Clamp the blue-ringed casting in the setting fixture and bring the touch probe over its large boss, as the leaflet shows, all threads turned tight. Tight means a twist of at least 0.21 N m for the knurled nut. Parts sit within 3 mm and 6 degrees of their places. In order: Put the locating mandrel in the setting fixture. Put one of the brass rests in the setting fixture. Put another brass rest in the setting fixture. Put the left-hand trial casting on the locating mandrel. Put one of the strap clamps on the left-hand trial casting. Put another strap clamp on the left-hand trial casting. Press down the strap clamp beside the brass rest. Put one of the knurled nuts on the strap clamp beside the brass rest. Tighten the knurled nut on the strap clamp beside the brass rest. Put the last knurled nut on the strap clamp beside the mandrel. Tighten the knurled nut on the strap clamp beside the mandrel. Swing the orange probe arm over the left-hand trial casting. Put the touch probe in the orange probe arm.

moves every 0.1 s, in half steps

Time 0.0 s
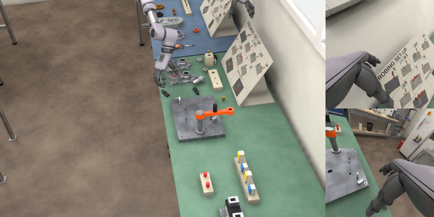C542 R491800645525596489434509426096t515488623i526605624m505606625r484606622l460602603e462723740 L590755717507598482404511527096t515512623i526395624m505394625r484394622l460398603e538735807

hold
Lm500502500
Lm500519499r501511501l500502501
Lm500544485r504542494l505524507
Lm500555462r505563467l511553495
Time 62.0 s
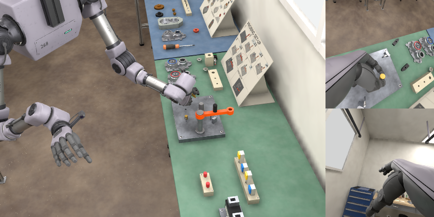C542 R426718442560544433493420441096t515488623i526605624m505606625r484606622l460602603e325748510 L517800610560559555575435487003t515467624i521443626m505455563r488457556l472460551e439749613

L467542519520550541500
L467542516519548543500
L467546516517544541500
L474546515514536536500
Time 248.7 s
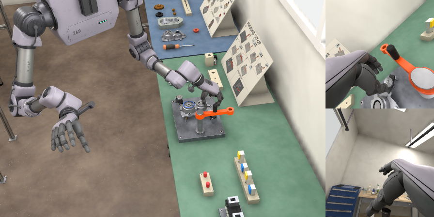C542 R421718454541544420479419445096t515488623i526605624m505606625r484606622l460602603e340748545 L540802593501600500400501503038t515479625i523426626m505427625r489460566l473463559e457756652

Lt500520501i502479502m500521480
Lt500526500i502476500m500528461
Lt500525498i502479497m500520456
Lm500508471
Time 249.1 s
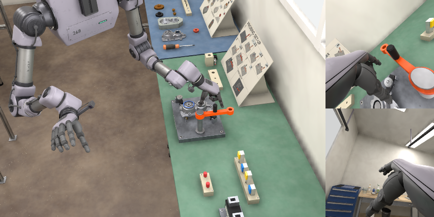C542 R421718454541544420479420445096t515488623i526605624m505606625r484606622l460602603e340748545 L540802593501600500400501503065t515508624i526398626m505457581r489460566l473463559e457756652

Lt500507498m500501490
Lm500500497
hold
L505490497496504505500t500493501i500503501
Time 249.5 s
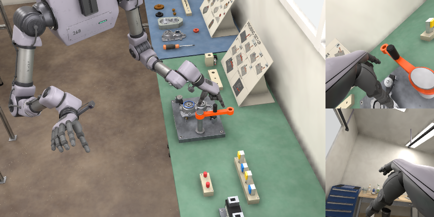C542 R421718454541544420479420445096t515488623i526605624m505606625r484606622l460602603e340748545 L540802593500600500400500503071t515512623i526396625m505457575r489460566l473463559e457756652

L512470492488514511500t500489501i499507501
L523450486479528519500t500489501i499510501
L530438478471538525500t500490500i499510500
L534436474466544526500t500490500i499510499
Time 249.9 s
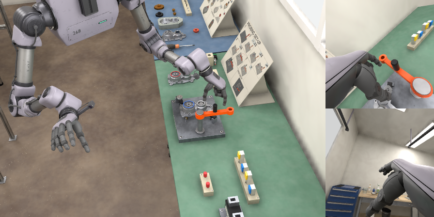C542 R421718454541544420479420445096t515488623i526605624m505606625r484606622l460602603e340748545 L544791589484598485404489526051t515498624i525408626m505457575r489460566l473463559e470753661

L532444472465546528500t500489500i499510500
L527460475468540525500t500489500i499510500
L521476481476530519500t500489500i499510500
L513488488482520511500t500489500i499511500
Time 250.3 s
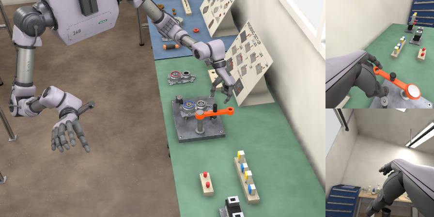C542 R421718454541544420479420445096t515488623i526605624m505606625r484606622l460602603e340748545 L548783583463589473418482554031t515485624i523421626m505457575r489460566l473463559e492741673

L511492491488512508500t500492500i499510500
L507496495492508506500t500496499i499507499m500500499
Lt500504500i500501500
L502500501t500502500i500501500
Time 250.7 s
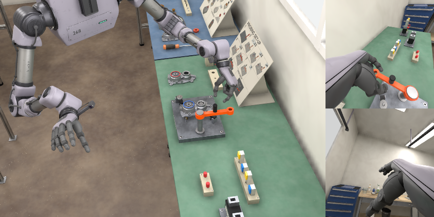C542 R421718454541544420479420445096t515488623i526605624m505606625r484606622l460602603e340748545 L549782582459586471421482559024t515481624i523428625m505457574r489460566l473463559e497738674

hold
Lt501487498i499512497m500500499r500500499l500499499
L495506493t500497500i500501500m500500501r500500501l500499500
L484516481t500496500i500504500m500499500r500500501
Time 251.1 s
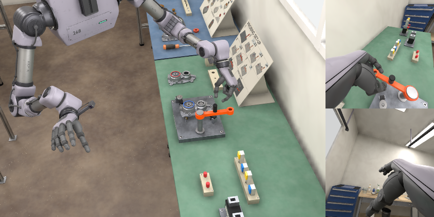C542 R421718454541544420479420445096t515488623i526605624m505606625r484606622l460602603e340748545 L549783581459586471421483559015t515475624i522433625m505457574r489460566l473462559e496738674

L477526475498500499500t499503501i500494501m500500501r500500501l500500501
L477530475
L482528481
L488522490t500501500
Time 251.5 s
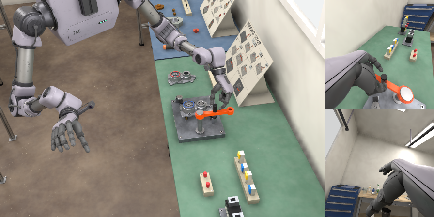C542 R421718454541544420479419445096t515488623i526605624m505606625r484606622l460602603e340748545 L544789577459586470421483559019t515477624i523429625m505457575r489460566l473462560e490745667

L492516493
hold
hold
hold
hold
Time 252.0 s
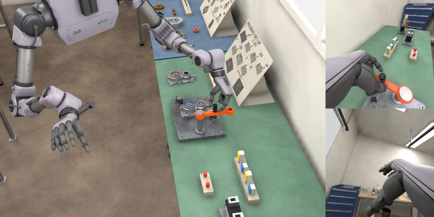C542 R421718454541544420479420445096t515488623i526605624m505606625r484606622l460602603e340748545 L544791576460586470421483559019t515478624i523429625m505457575r489460566l473462560e488746666

Lt500497500i500502500
Lt500495500i500503500
Li500503500
Lt500496500i500503500
Lt500496500i500503500
Lt500496500i500503500
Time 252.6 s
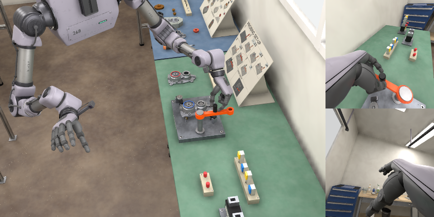C542 R421718454541544420479420445096t515488623i526605624m505606625r484606622l460602603e340748545 L544791576460586470421483559012t515472624i522433625m505457575r489460566l473462560e488746666

Lt500501500i500503500
Li500503501
Li500503501
Li499505500
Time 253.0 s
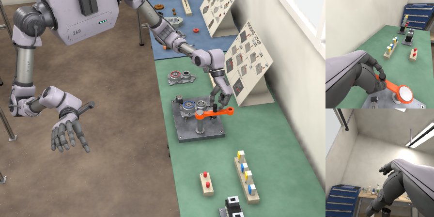C542 R421718454541544420479420445096t515488623i526605624m505606625r484606622l460602603e340748545 L544791576460586470421483559011t515473624i522437626m505457575r489460566l473462560e488746666

Li499507500
Li499507500
Lt501496499i500504498
Lt501488497i499510495m500500497r500500497l500500498
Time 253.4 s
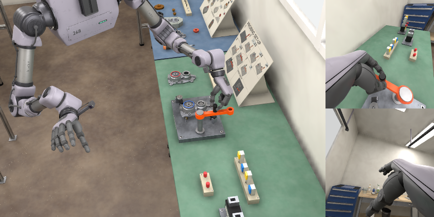C542 R421718454541544420479419445096t515488623i526605624m505606625r484606622l460602603e340748545 L544791576460586470421483559008t515472624i521441626m505457574r489460566l473462560e488746666

Lt501486497i499512494
Lm500500497r500500497l500500497
Li499513495m500500497r500500497
Lm500500497r500500497l500500498
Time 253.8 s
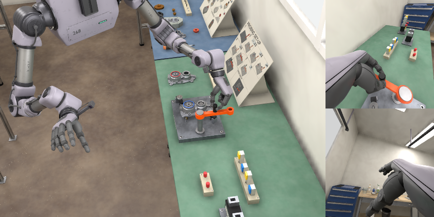C542 R421718454541544420479419445096t515488623i526605624m505606625r484606622l460602603e340748545 L543791576460586470421483559006t514471624i521442625m505457570r489460562l473462556e488746666

Lm500500497r500500497l500500498
hold
Lm500500497r500499497l500500498
L500500503500498500500
L500500506500496500500m500500497r500499497l500499498
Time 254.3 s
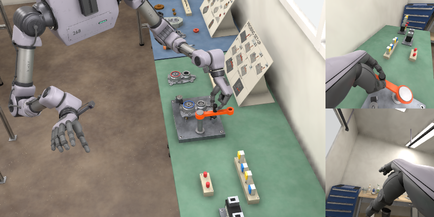C542 R421718454541544420479419445096t515488623i526605624m505606625r484606622l460602603e340748545 L543791576460586470420483558006t514471624i521442625m505457566r488459558l473462554e488746666

L499500510501494498500t502487496i499514495m500500497r500499498l500499498
L497500516501490498500t502484495i499517493
L496500520500486500500t502482494i498519492m500499498r500499499l500499498
L495500524500484500500t502480493i498523490r500499499
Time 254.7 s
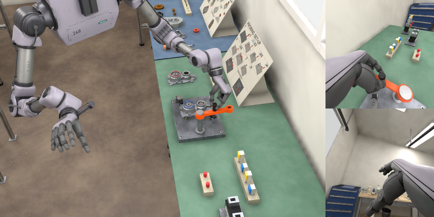C542 R421718454541544420479420445096t515488623i526605624m505606625r484606622l460602603e340748545 L543791578462587467416483552006t515470624i521441625m505456563r488458556l473461552e486746669

L492500525500484500500t503477492i498525488m500499499l500499499
L491500526500482500500t503474490i498527486
L489500525500482500500
L486500522500482500500
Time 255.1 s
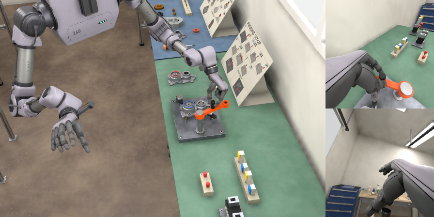C542 R421718454541544420479420445096t515488623i526605624m505606625r484606622l460602603e340748545 L541791583467587462410484540006t516470624i521442625m505455562r488457555l472460551e482745675

L484500521500482500500t502474490i498526487
L483500520500482500500
L481500518499484502500
L480500517499484502500
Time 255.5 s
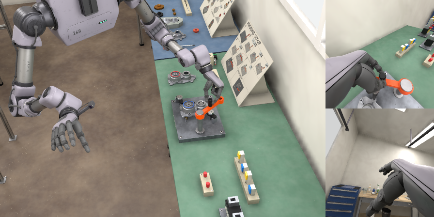C542 R421718454541544420479420445096t515488623i526605624m505606625r484606622l460602603e340748545 L538791587473587458405484527006t516470624i521442625m505455562r488457555l472460551e476745679

L478500516500482500500
L475502513502482501500
L474502512499484502500
L474502509499484502500
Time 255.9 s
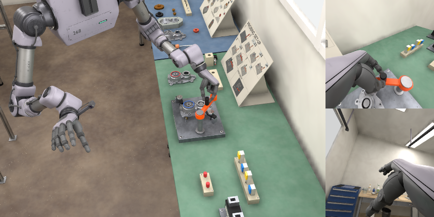C542 R422718454541544420479420445096t515488623i526605624m505606625r484606622l460602603e340748545 L535791591479587455402484514005t513469624i521442625m505455562r488457555l472460551e468747680

L471500506499482502500
L470500504499482502500
L472500499499484502500
L471502496500484500500
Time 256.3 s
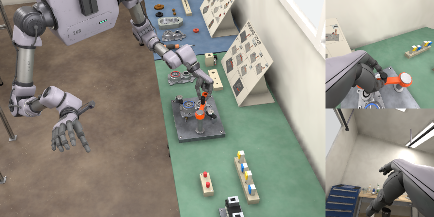C542 R421718454541544420479420444096t515488623i526605624m505606625r484606622l460602603e340748545 L530791593485587452401484500003t511467623i521442625m505455562r488457555l472460551e459749679

L473500495500484500500
L471500491497482500500t509481493i498525487
L475498486497482500500t509481493i498523488
L474500491499482502500i499514492
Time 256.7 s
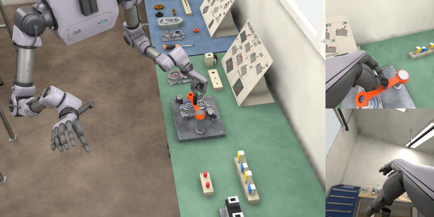C542 R421718454541544420479419445096t515488623i526605624m505606625r484606622l460602603e340748545 L524791592492587451402484487000t511455619i520456620m505455562r488457555l472460551e447751673

L476500497500484500500
L479500497500486500500t504510505i501487505m500501512r500503511l501502509
L483502496500488500500t504507505
L490502496500492500500t505505505
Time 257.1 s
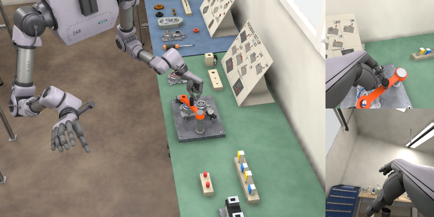C542 R421718454541544420479419445096t515488623i526605624m505606625r484606622l460602603e340748545 L520791592498587450404484476000t512458622i521449624m505457571r489460564l473462557e438752667

L493500496500496500500t503501503
L497500497t501497501i500498501
Lt501492497i499509497m500500499r500500499l500500499
L500500500t502484493i498518493m500500497r500500497l500500497
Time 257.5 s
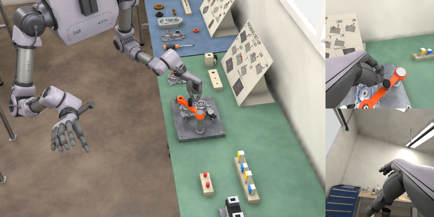C542 R421718454541544420479420445096t515488623i526605624m505606625r484606622l460602603e340748545 L520791591499587450405484474000t515456624i521445625m505456574r489460566l473462560e436752665

Lt502491495i499512495r500500498l500500498
Lt501506499i500497499m500500499l500501500
Lt501521501i501484501m500500502r500500502l500500502
Lt501522502i502481502l500500502
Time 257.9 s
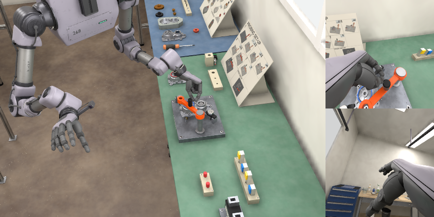C542 R421718454541544420479420445096t515488623i526605624m505606625r484606622l460602603e340748545 L520791591499587450405484475000t515460622i521444624m505456572r489460565l473463558e436752665

Lt500520502m500500502
Lt501513501i501494500
Lt501510501i500499500
Lt501509501
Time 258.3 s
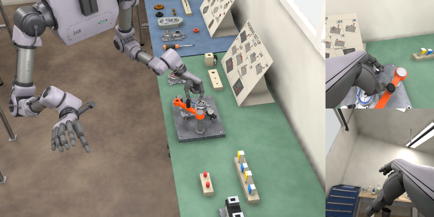C542 R421718454541544420479420445096t515488623i526605624m505606625r484606622l460602603e340748545 L520791592499587450405484475018t514476624i523429626m505456574r489460566l473462560e436752665

hold
Lt502508501
L497490497t502508501
L498476496t502509501
L498462496
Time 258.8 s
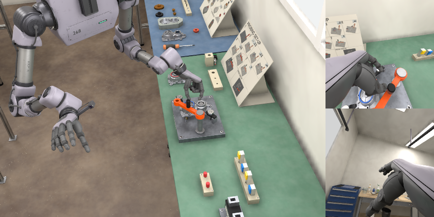C542 R421718454541544420479420445096t515488623i526605624m505606625r484606622l460602603e340748545 L520789592498587450405484475020t514478624i523429626m505456574r489460566l473462560e437752665

L500454494t503508501
L500458494t504507501
L501470498t500496500
L500482500t499493500
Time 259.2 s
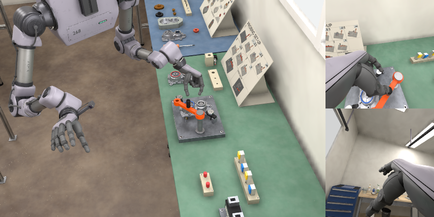C542 R421718454541544420479419445096t515488623i526605624m505606625r484606622l460602603e340748545 L520780591499587450405484475026t517484625i523429626m505456574r489460566l473462560e437753664

L500494500
hold
hold
L500500500503514497500
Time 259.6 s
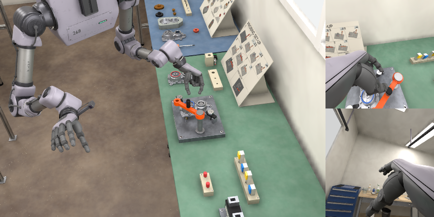C542 R421718454541544420479420445096t515488623i526605624m505606625r484606622l460602603e340748545 L520779591499587450405484475020t516478625i523429626m505456574r489460566l473462560e437753663

L498500499508528494500
L498498499511542491500
L495498496513556488500
L497498497515562486500
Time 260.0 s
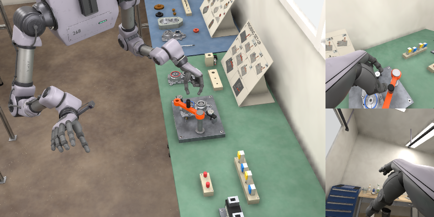C542 R421718454541544420479420445096t515488623i526605624m505606625r484606622l460602603e340748545 L519779591491591459400491504020t516478625i523429626m505456574r489460566l473462560e443752670

L495498496513560485500
L495498496513560482500
L494498498511560481500
L494498498510560479500
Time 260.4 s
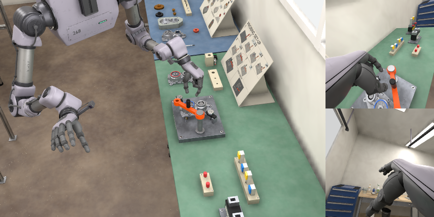C542 R421718454541544420479420445096t515488623i526605624m505606625r484606622l460602603e340748545 L517779591487596474412501547020t516478625i523429626m505456574r489460566l473462560e453749679

L493498496508560478500
L493500496507560477500
L491500498505560476500
L493498499504558477500
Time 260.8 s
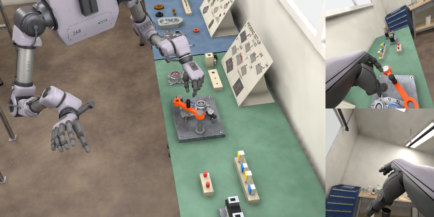C542 R421718454541544420479420445096t515488623i526605624m505606625r484606622l460602603e340748545 L516779591496599484443511581020t516478625i523429626m505456574r489460566l473462560e461744687

L491498498503558476500
L491500498501558472500
L490500499498558472500
L490500502498556472500
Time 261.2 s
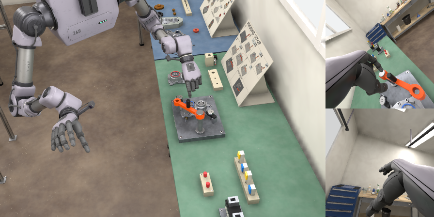C542 R421718454541544420479419445096t515488623i526605624m505606625r484606622l460602603e340748545 L515779590509598484486517598020t516478625i523429626m505456574r489460566l473462560e470738693

L492500503496556470500
L490502502494556471500
L493502502492552469500
L493502502491548471500
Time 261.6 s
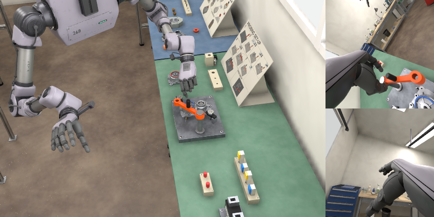C542 R421718454541544420479420445096t515488623i526605624m505606625r484606622l460602603e340748545 L513779590523594474531519593020t516478625i523429626m505456574r489460566l473462560e479730699

L493502502490540475500
L496500502492528482500
L496500502496516489500
L497500500498512493500
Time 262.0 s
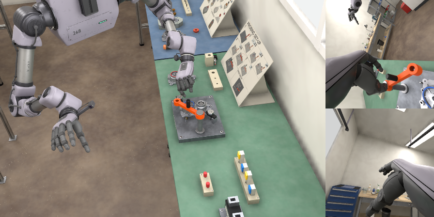C542 R421718454541544420479420445096t515488623i526605624m505606625r484606622l460602603e340748545 L512779590530588463553517583020t515478625i523429626m505456574r489460566l473462560e484725702

L497500500497510495500
L500500500498506496500
hold
hold
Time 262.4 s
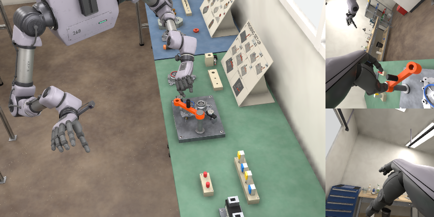C542 R421718454541544420479419445096t515488623i526605624m505606625r484606622l460602603e340748545 L512779590531586460558517580020t516478625i523429626m505456574r489460566l473462560e485724702

hold
L503518497
L507536492
L506542490
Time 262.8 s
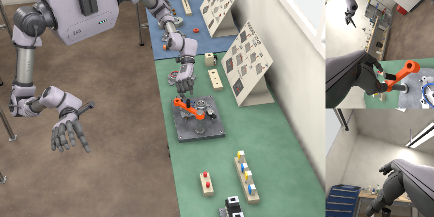C542 R421718454541544420479419445096t515488623i526605624m505606625r484606622l460602603e340748545 L513783590530587460558517580020t516478625i523429626m505456574r489460566l473462560e482729700

L508538491500502500500
L505530494
L504522495
L501512498
